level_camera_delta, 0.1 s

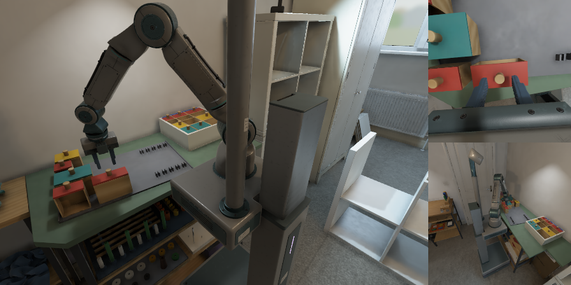R -423 453 685, -8 99 13, 83 0 55, 42. Base. Camera 617, -1 48 88, 100 2 0

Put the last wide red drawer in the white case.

R500505500 B500500500
